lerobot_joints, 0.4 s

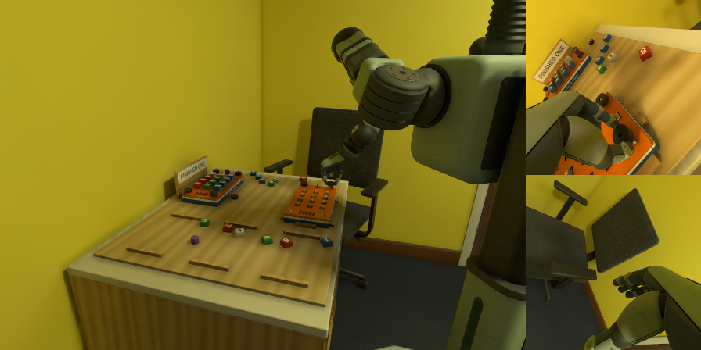R joints 142 53 51 130 66 10 -14, 459 -249 245, 0 0 -100, 100 -10 0, 81, tips 13 -10 103, 18 89 104, 3 90 105, -11 90 102. L joints 116 -5 37 115 64 7 76, 442 140 65, 3 -6 -100, -58 -81 3, 10, tips 12 -23 104, 13 -54 105, 5 -38 53, -8 -36 47. Torso joints 709. Base. Camera -449 585 433, 92 -21 -33, -23 -97 0
{"right_j1.pos": 142.5, "right_j2.pos": 52.9, "right_j3.pos": 50.5, "right_j4.pos": 129.8, "right_j5.pos": 66.2, "right_j6.pos": 10.5, "right_j7.pos": -13.5, "right_grip.pos": 100, "right_thumb_x.pos": 12.5, "right_thumb_y.pos": -10.4, "right_thumb_z.pos": 103.3, "right_index_x.pos": 17.7, "right_index_y.pos": 89.0, "right_index_z.pos": 104.3, "right_middle_x.pos": 3.3, "right_middle_y.pos": 89.6, "right_middle_z.pos": 105.3, "right_ring_x.pos": -10.5, "right_ring_y.pos": 89.9, "right_ring_z.pos": 102.2, "left_j1.pos": 116.5, "left_j2.pos": -5.5, "left_j3.pos": 37.3, "left_j4.pos": 114.5, "left_j5.pos": 63.9, "left_j6.pos": 7.4, "left_j7.pos": 75.8, "left_grip.pos": 13, "left_thumb_x.pos": 12.2, "left_thumb_y.pos": -23.4, "left_thumb_z.pos": 104.2, "left_index_x.pos": 12.6, "left_index_y.pos": -54.3, "left_index_z.pos": 105.1, "left_middle_x.pos": 5.2, "left_middle_y.pos": -38.1, "left_middle_z.pos": 53.0, "left_ring_x.pos": -8.1, "left_ring_y.pos": -35.5, "left_ring_z.pos": 46.9, "t1.pos": 708.6, "forward.pos": 0.0, "left.pos": 0.0, "turn_left.pos": 0.0}

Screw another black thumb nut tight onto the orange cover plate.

{"right_j1.pos": 142.5, "right_j2.pos": 53.0, "right_j3.pos": 50.5, "right_j4.pos": 129.9, "right_j5.pos": 66.2, "right_j6.pos": 10.5, "right_j7.pos": -13.5, "right_grip.pos": 100, "right_thumb_x.pos": 12.5, "right_thumb_y.pos": -10.3, "right_thumb_z.pos": 103.3, "right_index_x.pos": 17.8, "right_index_y.pos": 89.0, "right_index_z.pos": 104.3, "right_middle_x.pos": 3.3, "right_middle_y.pos": 89.6, "right_middle_z.pos": 105.3, "right_ring_x.pos": -10.6, "right_ring_y.pos": 89.9, "right_ring_z.pos": 102.2, "left_j1.pos": 116.4, "left_j2.pos": -6.5, "left_j3.pos": 37.6, "left_j4.pos": 114.6, "left_j5.pos": 64.6, "left_j6.pos": 7.3, "left_j7.pos": 77.0, "left_grip.pos": 0, "left_thumb_x.pos": 13.7, "left_thumb_y.pos": -37.5, "left_thumb_z.pos": 100.3, "left_index_x.pos": 14.8, "left_index_y.pos": -40.8, "left_index_z.pos": 100.9, "left_middle_x.pos": 5.2, "left_middle_y.pos": -38.2, "left_middle_z.pos": 53.0, "left_ring_x.pos": -8.1, "left_ring_y.pos": -35.5, "left_ring_z.pos": 46.8, "t1.pos": 708.5, "forward.pos": 0.0, "left.pos": 0.0, "turn_left.pos": 0.0}
